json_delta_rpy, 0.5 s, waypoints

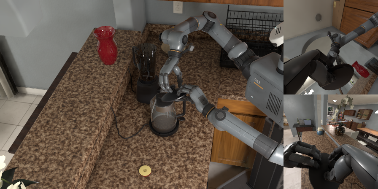R 493 -227 493, -2 49 -87, 100 4 0, 42, tips 16 20 124, 26 77 124, 6 80 124, -15 74 121. L 481 -173 486, 27 -87 -42, 0 44 -90, 14, tips 17 -31 123, 25 -62 124, 6 -62 124, -13 -57 121. Camera 1142 713 1540, -33 -65 -69, -86 51 -7

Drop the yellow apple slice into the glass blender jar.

{"right": {"position": {"x": 0.3, "y": -11.3, "z": 20.2}, "grip": 0.40, "thumb": {"thumb_x": 0.1, "thumb_y": -0.7, "thumb_z": 0.1}, "index": {"index_x": -0.4, "index_y": -2.2, "index_z": 0.0}, "middle": {"middle_x": 0.0, "middle_y": -5.0, "middle_z": 0.0}, "ring": {"ring_x": 0.4, "ring_y": 1.1, "ring_z": 0.8}}, "left": {"position": {"x": -0.3, "y": 0.0, "z": 0.5}, "grip": 0.00, "thumb": {"thumb_x": 1.7, "thumb_y": -16.2, "thumb_z": -4.9}, "index": {"index_x": -0.9, "index_y": 9.8, "index_z": -3.1}, "middle": {"middle_x": 0.0, "middle_y": 4.8, "middle_z": -1.8}, "ring": {"ring_x": -0.1, "ring_y": 2.5, "ring_z": -0.9}}}
